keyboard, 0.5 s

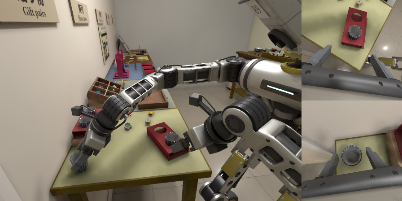R -241 373 379, -65 75 -12, -20 -1 98, 72. L 107 318 368, -29 77 58, 89 0 45, 103. Base. Camera 1248, -1 44 90, 100 3 0

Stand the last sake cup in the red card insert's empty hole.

R> f2 s1 x40
